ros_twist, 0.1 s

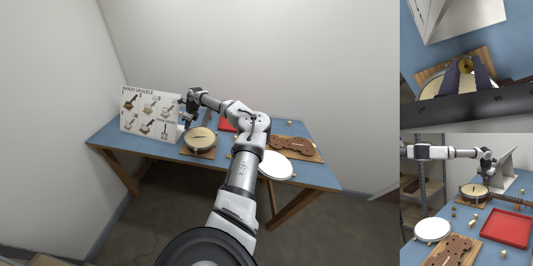R 884 142 93, 8 25 -97, 95 -30 0, 23. Base. Camera 254 8 598, 75 7 -66, 9 -100 0

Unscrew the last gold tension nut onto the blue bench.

twist: {linear: {x: 0.003, y: -0.003, z: 0.000}, angular: {x: -0.01, y: 0.01, z: 2.20}}
gripper: {position: 0.000}
cmd_vel: {linear: {x: 0.000, y: 0.000}, angular: {z: 0.00}}
